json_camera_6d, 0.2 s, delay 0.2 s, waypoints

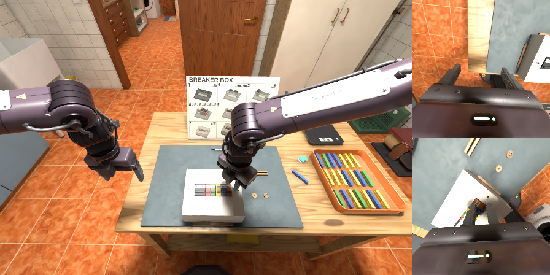R 88 153 571, 0 68 74, 68 54 -50, 24. L -255 122 533, 0 67 74, 100 1 -1, 95. Base. Camera 650, 0 -67 -74
{"right": {"position": [0.088, 0.153, 0.571], "rotation": [0.735, -0.500, 0.458, 0.678, 0.543, -0.496], "gripper": 0.024}, "left": {"position": [-0.255, 0.122, 0.533], "rotation": [0.018, -0.740, 0.672, 1.000, 0.014, -0.010], "gripper": 0.095}, "base": [0.000, 0.000, 0.000]}

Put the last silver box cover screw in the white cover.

{"right": {"position": [0.138, 0.160, 0.578], "rotation": [0.200, -0.722, 0.662, 0.980, 0.147, -0.137], "gripper": 0.024}, "left": {"position": [-0.255, 0.122, 0.533], "rotation": [0.018, -0.741, 0.672, 1.000, 0.014, -0.010], "gripper": 0.094}, "base": [0.000, 0.000, 0.000]}
